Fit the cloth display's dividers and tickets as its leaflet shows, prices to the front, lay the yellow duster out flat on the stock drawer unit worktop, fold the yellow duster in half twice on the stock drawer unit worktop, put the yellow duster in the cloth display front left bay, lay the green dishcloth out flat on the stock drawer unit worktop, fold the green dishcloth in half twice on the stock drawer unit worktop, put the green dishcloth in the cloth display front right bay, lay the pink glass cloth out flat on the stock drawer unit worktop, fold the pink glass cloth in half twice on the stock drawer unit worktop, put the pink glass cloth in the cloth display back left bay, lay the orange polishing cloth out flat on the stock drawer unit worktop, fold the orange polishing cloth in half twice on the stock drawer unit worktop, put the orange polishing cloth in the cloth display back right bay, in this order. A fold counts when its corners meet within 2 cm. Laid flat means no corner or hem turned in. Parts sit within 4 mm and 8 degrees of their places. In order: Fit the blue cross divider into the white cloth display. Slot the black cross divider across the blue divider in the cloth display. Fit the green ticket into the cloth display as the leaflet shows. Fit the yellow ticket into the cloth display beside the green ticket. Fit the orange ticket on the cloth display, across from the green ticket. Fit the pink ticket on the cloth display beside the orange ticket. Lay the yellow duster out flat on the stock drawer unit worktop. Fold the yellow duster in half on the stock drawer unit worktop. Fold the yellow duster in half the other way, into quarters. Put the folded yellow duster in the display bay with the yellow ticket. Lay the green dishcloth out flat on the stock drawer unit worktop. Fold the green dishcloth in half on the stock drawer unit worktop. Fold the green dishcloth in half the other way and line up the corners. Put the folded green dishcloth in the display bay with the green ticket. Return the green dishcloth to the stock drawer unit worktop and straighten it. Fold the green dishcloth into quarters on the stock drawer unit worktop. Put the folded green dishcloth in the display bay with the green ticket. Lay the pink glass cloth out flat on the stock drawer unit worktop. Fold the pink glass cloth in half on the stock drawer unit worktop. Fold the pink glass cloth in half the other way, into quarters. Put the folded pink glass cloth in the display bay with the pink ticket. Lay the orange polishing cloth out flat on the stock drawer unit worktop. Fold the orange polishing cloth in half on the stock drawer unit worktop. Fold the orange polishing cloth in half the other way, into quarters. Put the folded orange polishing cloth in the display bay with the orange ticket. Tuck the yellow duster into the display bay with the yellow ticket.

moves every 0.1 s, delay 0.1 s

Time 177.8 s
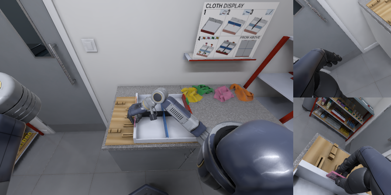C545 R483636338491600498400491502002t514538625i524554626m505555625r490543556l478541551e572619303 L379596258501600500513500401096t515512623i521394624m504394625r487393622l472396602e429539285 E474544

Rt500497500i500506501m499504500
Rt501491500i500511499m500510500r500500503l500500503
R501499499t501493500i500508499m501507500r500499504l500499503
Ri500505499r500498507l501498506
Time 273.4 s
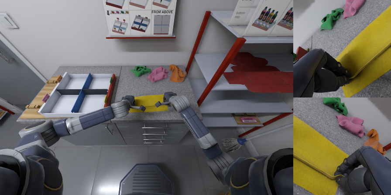C552 R533653357499599514489486598000t515542624i523549624m505549624r490543556l478542551e578628260 L476654349501599513494513401000t518456625i526449626m506457622r490457556l478458551e402602283 E500552

R500498496 L500497497
R500496495 L499497496
R500495493 L499497495
R500496493 L500497494
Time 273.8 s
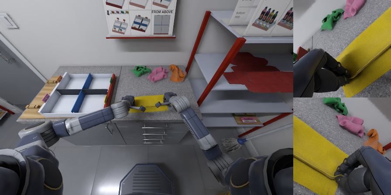C552 R533652356499599513489487598000t515542624i523549624m505549624r490543556l478542551e577628259 L475653349501599513494513401000t518456625i526449626m506457622r490457556l478458551e401602282 E500552

R500498493 L500499494
R500501493 L500501495
R500504493 L500502496
R500504495 L500502497
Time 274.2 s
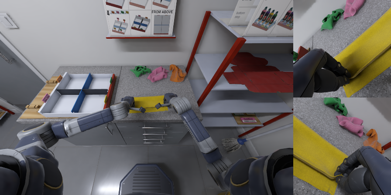C552 R533652353499599513489486598000t515542624i523549624m505549624r490543556l478542551e575630255 L475653346501599513494513401000t518456625i526449626m506457622r490457556l478458551e401603281 E500552

R500502496 L500502497
hold
hold
R501500499
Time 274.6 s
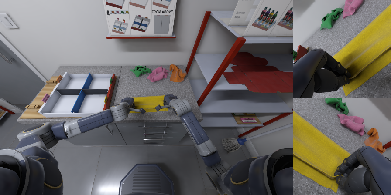C552 R533653352499599513489486598000t515542624i523549624m505549624r490543556l478542551e574630254 L475654346501599513494513401000t518456625i526449626m506457622r490457556l478458551e401603280 E500552

hold
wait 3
R500500498499500500500t505532483i496486493m499486492r500500501l500500501 L500499497499500500500t502463480i492520490m499510493r500500501
R500500496498500500500t503521490i498493496m500493495r500500503l500500502 L500500495498500500500t500475489i494513494m499504497r500501503l500501501
R500500494497500500500t501499499i500508500m501508500r500496505l501498506 L500500494497500500500t498500498i498498499m501488502r500502508l501502505
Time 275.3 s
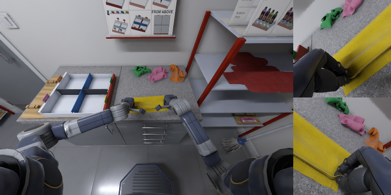C552 R533653351499599512489488599000t515542624i523549625m506549624r490543557l478542552e574630254 L475654345501599512494512401000t517455625i525448626m505457622r490458557l478458551e401603280 E500552

R500500492496500499500t500495501i501507501m500508501r500497508l501498505 L500500492496500501500t498504499i499499499m501490503r500501506
R500500491496499499500t499484501i500515501m500516502l500499503 L500499492496500501500t498515499i500491498m502482503r500501503l500501504
R500499491496499500500t499489502i500507501m500508502r500500504l500500502 L500499492496500500500t498510500i499497499m502490503r500500502
R500495493497499500500t500488500i500511500m500511500r500500502 L500495494497501500500t499514500i499489500m502486501r500500502l500500502
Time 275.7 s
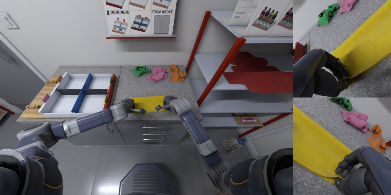C552 R533654348500600507488493599014t515533624i524561625m506562625r490540564l478540556e574630255 L475654342500600506494506400006t515463624i524442625m506442625r490459563l478460556e401602281 E500552

R500491496499498500500t500497500i500502500m500502500l500500502 L500492496499503500500t500505500i500496500m500495500r500500502
R500492497500497500500t500493500i500507500m500507500 L500492497t501510500i500489500m499490499r500500502l500500502e496492503
R501495498m500504500 L500494498500501500500e497494504
R500497499t500496500 L500496499500501500500m500495500e499497502
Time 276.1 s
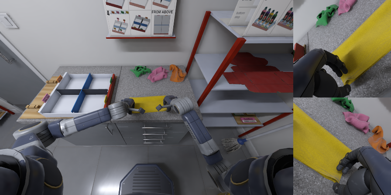C552 R533651346500600505485495599031t515524625i524570626m506570625r490540566l478540558e576630256 L475651341500600505491505400030t515476624i524430625m506430625r490459565l478460559e399600282 E500552

R500498499l501499501 Ll501501501
L500499499
hold
L501499499500501500500
R504497499500499500500 L500498501500504500500i500501500
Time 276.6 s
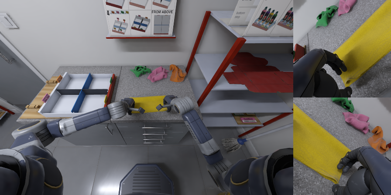C552 R533650346500600505485495599034t515523624i524571626m506571625r490540566l479539559e576630256 L475651341501600505491505401034t515478624i523428625m506428625r490459566l479461559e399600282 E500552

R508493499500498500500i500499500 L500496503499508500500i500499500
R511489500501498500500 L499494504499512501500t500495500i500502500m500503500l500500499
R513487499501497500500t500501500m500499500 L500493505499515501500t500499500i500501500m500501500l500499500
R515486499501496500500e512496501 L500492506499516500500t500495499i500503499m500503499
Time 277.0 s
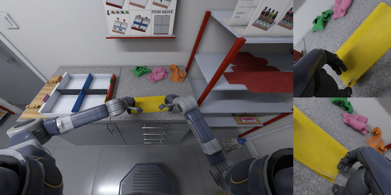C552 R537647347499600506483494598033t515523624i524570626m506571625r490540566l479539559e578629256 L475649342500600503476503403031t515476624i523429625m506430625r490459566l479461559e396594283 E500552

R516486499501496501500i500499500e513495501 L499492506499517500500t500501500i500501500m500501500l500500501
R516487499501497501500 L499492506498517501500m500500501
R515486499501497500500t500501500i500499500m500499500 L500492506498517501500t500503501i500498501m500499501
R514486499501497500500 L500492506499517500500t500497500i500501500m500502499l500500499e496473509
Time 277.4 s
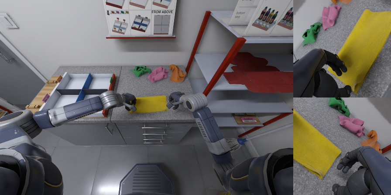C552 R543641347498600507477493597031t515523624i524569626m506570625r490540566l479539559e583627256 L475646345499600501452500412030t515476624i523430625m506430626r490459566l479461560e392583286 E500552

R515486499501497500500 L500493506499516500500t500500501i500501500m500500499l500500499
R516488499501497500500 L500496505499516500500i500501500l501500500
R516491499501498501500 L500499505500517500500t500501500l500500501
R516493499502498501500 L499500505500517500500
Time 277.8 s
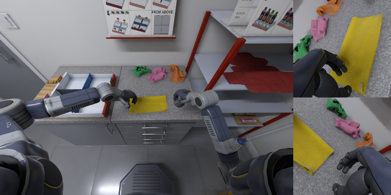C552 R550636347498600509473491596030t515524624i524569626m506569625r490540566l479539559e586626255 L475644348499600499432499427030t515476625i523431625m506431625r490459566l479461559e392575289 E500552

R516493499502498500500 L499501505500517500500
R516492499502498500500 L500501505500517499500
R516492499502498501500 L500501505500517500500
R517492499 L500501505500517500500e507508506
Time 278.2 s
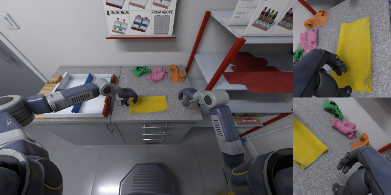C552 R557633347497599511470488595030t515524624i524569626m506569625r490540566l479539559e588625253 L474644351499600499416499446030t515475624i523431625m506430625r490459566l479461560e394576291 E500552

R516493498501498500500 L500502505500517500500e508508506
R516493498502498500500 L500501505500517500500e510510506
R517493499502498501500 L499501505500517500500e511509507
R516493499502498501500 L499501505501517500500e512508509
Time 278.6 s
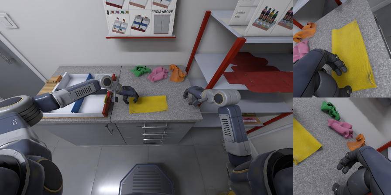C552 R564630347496599514468485594030t515524624i524569626m506569625r490540566l479539559e591624252 L474645354499600499405499470030t515475624i523431625m506430625r490459566l479461560e398580294 E500552

R515493499 L500501505501516500500e513506510
R513494499501499500500 L500501504500513500500e512504509
R508495499501499500500 L500500502500509500500e509502507
R503497499 L500500500500505500500
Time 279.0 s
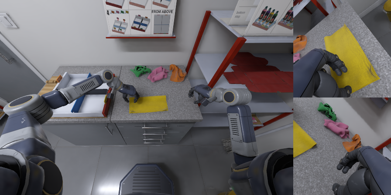C552 R570627347495599516466484592030t515524624i524569626m506569625r490540566l479539559e593622251 L474645356499600500400499491030t515475624i523431625m506430625r490459566l479461560e402581297 E500552

hold
hold
L499499499
hold
hold
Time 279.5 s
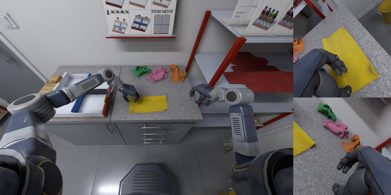C552 R570626347495599516466483592030t515524624i524569626m506569625r490540566l479539559e593622251 L474645356499600500400499494030t515475624i523431625m506430625r490459566l479461560e402581297 E500552

L499500499
L499500500
hold
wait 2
L498503498500499499500m500501500
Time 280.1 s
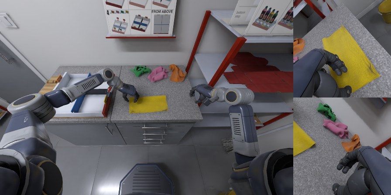C552 R570626347495599516466483592030t515524624i524569626m506569625r490540566l479539559e593622251 L474645356499600500400499494030t515475624i523431625m506430625r490459566l479461560e402581298 E500552

L497506498500499498500m500499500
L496509498500499496500t500495499i500503499m500502499l500500499
L495511498501499496500t500498500i500502500m500502500
L494513497501499496500t500493499i500503500m500503500
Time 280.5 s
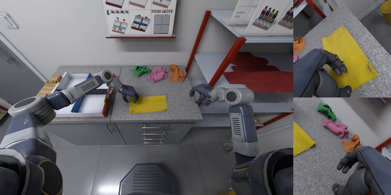C552 R570626347494599516466483592030t515524624i524569626m506569625r490540566l479539559e593622252 L473648356502600500400502493028t515474624i523431625m506431625r490459566l478461560e402584296 E500552

L494512497500499495500t500501501i500500501m500501501
L496510498500499496500t500495499i500502499m500502499
L498507498t500503501i500499500m500500501
L499503498500500499500
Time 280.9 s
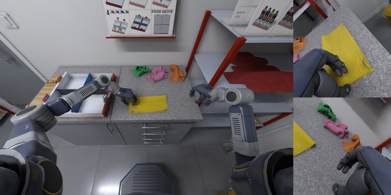C552 R570626347495599516466483592030t515524624i524569626m506569625r490540566l479539559e593622252 L471653355509600500401509491023t515471624i523434625m506433625r490459566l478461559e401590292 E500552

Li500499501
hold
hold
hold
L500501499
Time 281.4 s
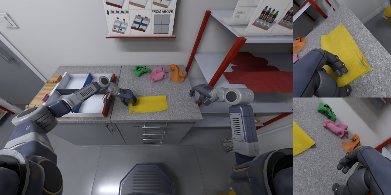C552 R570626347495599516466483592030t515524624i524569626m506569625r490540566l479539559e593622252 L471654355510600500401510491025t515473625i523433626m506433626r490459566l478461559e401591291 E500552

L500502499
L500502499
L500503499t500498499i500502499m500502499
R500500499 L501503499t500493499i500504499m500504499
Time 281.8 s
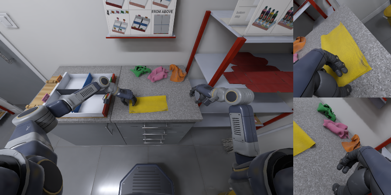C552 R570626347495599516466483592030t515524624i524569626m506569625r490540566l479539559e593622252 L471655355510600500401510491024t515473624i523434626m506433626r490459566l478461559e401591292 E500552

L502503499t501487497i500507498m500506498r500500497l501500498
Lt502477493i499510497m499510496
L502502499t502477492i498511497m499510496r500500497l501499497
L502500499t503476489i498513496m499512495r500500497
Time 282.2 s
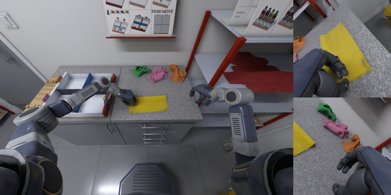C552 R570626347494599516466483592030t515524624i524569626m506569625r490540566l479539559e593622251 L471655355510600500401510491000t517454619i523443623m506444622r490459563l479461557e402591292 E500552

L502500499t502481490i498512496m500510496l500500498
L502501499t502484491i498512495m500509496r500500497l500500498
Lt502487493i498511496m500507497l500500498
L501501499t498511507i502498503m500497505r500500506l500501505
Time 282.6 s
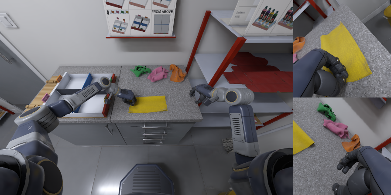C552 R571626347495599516466483592030t515524624i524569626m506569625r490540566l479539559e593622252 L472656355510600500401510491000t517448618i522445623m506448620r490459560l479460554e402591292 E500552

hold
Lt498508505i501500502m501499503r500500505
Lt499502502i500503500m501503501
Lt499500502i500504501
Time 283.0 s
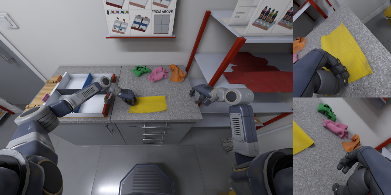C552 R570626347495599516466483592030t515524624i524569626m506569625r490540566l479539559e593622252 L472655356510599500401510491000t516454623i523447625m506448625r490460566l479461560e402591292 E500552

Li500504500m500504500
Lt499499500i500506499m500504500
Lt500493497i498507497m499505498l500500499
Lt502477490i496515494m498512494r500500497l500500498
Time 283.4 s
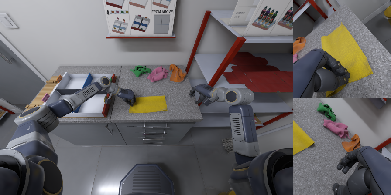C552 R570626347494599516466483592030t515524624i524569626m506569625r490540566l479539559e593622252 L473655356510599501401510491000t516454624i524448626m507451625r490460566l479461560e402591292 E500552

Lt504464481i493521490m497518489l501500497
Lt505464480i493521490r500500497
Lr500500497l501499497
Li493517491r500500497
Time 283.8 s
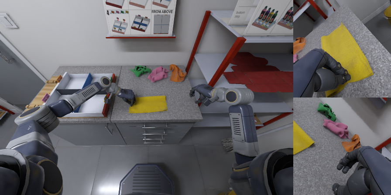C552 R570626347494599516466483592030t515524624i524569626m506569625r490540566l479539559e593622252 L473655356510599501401510491000t515450623i524452625m506453625r490460562l479461556e402591292 E500552

L498502499t505469482i494516492m498516490r500500498
L499501499500501501500t503484492i497507497m499507495r500500501l501500501
L499500499501501502500t501503499i499498499m500497499r500500502l500500504
L500498499501502503500t500514501i501489501m500490500
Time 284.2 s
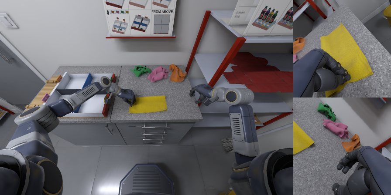C552 R570626347495599516466483592030t515524624i524569626m506569625r490540566l479539559e593622252 L473655355509600501401509492000t515450623i524451625m506451625r490460562l480461556e402591292 E500552

L502497498500502503500t500513502i500493500m500491501r500500502
L504497498500502504500t500520502i500487500m500485501r500500502l500500502
L503498498500502504500t500509501i499494500m500494501r500500502
L503499498t500511500i499490500m500490500r500500502
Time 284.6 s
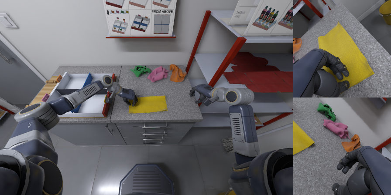C552 R570626347495599516466483592030t515524624i524569626m506569625r490540566l479539559e593622251 L473654355503600501400503495014t515467624i524439625m506438625r490460565l479461560e403588295 E500552

L502499499500500501500
L501499499i500495500m500495500
hold
hold
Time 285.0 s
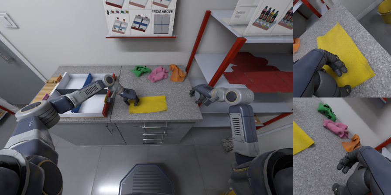C552 R570626347495599516466483592030t515524624i524569626m506569625r490540566l479539559e593622251 L474654355502600501400502495027t515474624i524432625m506432625r490460566l479460560e403588295 E500552

hold
L500501499
L502504499
L502505499500500501500
L501504499
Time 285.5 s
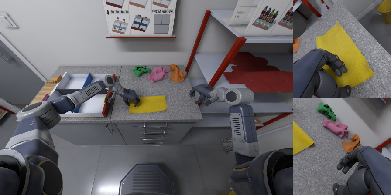C552 R570626347495599516466483592030t515524624i524569626m506569625r490540566l479539559e593622252 L475655355502600501400502495027t515474624i524432625m506432625r490460566l479460560e404589296 E500552

hold
hold
Lt501496499i500501500m500501500
L500503499t502482495i499507498m500507497r500500498l500500498
Lt503471490i498513496m500513495r500500497
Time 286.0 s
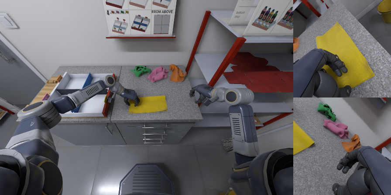C552 R570626347495599516466483592030t515524624i524569626m506569625r490540566l479539559e593622252 L475655355501600501400501495024t515472624i524433625m506433625r490460566l479460560e404589296 E500552

R500499499 L499502499t503470487i498515495m499514494l501500497
Lt503479490i499512496m499511496r500500497
L499501499t502483492i499511497m499509497r500500497l501500497
L499502499t502485493
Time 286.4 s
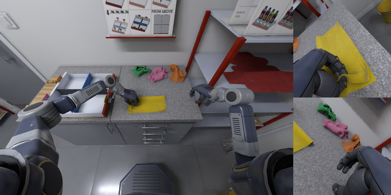C552 R570626347494599516466483592030t515524624i524569626m506569625r490540566l479539559e593622251 L475656355501600500400501495000t516454618i522441622m505443621r491460563l479460557e404589296 E500552

Lt501488495i499510498m500507498r499500497l500500498
Lt501493497i499507498m501504499l500500498
Lt500498500i500504499m501502500r500499497l500500498
L499504498i500505499r500499498l500499498
